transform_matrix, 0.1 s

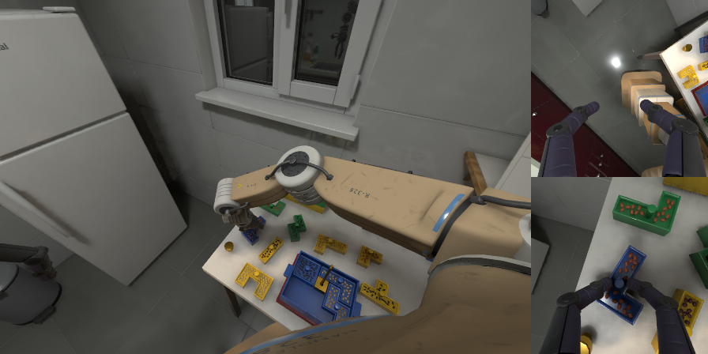R 479 -164 838, 30 -27 -91, -67 -74 0, 20, tips 0 -19 146, 0 18 146. L 341 266 1165, 0 0 -100, 0 -100 0, 59, tips 0 38 146, 0 -38 146. Base. Head -26 43. Camera 92 -35 1478, 66 -32 -68, -44 -90 0
right matrix: 0.676 -0.672 0.302 0.479 -0.614 -0.741 -0.273 -0.164 0.407 -0.001 -0.913 0.838; gripper: 0.020; thumb: 0.000 -0.019 0.146; index: 0.000 0.018 0.146
left matrix: 1.000 0.000 -0.003 0.341 0.000 -1.000 0.001 0.266 -0.003 -0.001 -1.000 1.165; gripper: 0.059; thumb: 0.000 0.038 0.146; index: 0.000 -0.038 0.146
base: 0.000 0.000 0.000
head: -0.450 0.750

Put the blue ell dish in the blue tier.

right matrix: 0.677 -0.671 0.303 0.479 -0.614 -0.741 -0.271 -0.163 0.406 -0.002 -0.914 0.838; gripper: 0.016; thumb: 0.000 -0.015 0.146; index: 0.000 0.014 0.146
left gripper: 0.060; thumb: 0.000 0.039 0.146; index: 0.000 -0.038 0.147
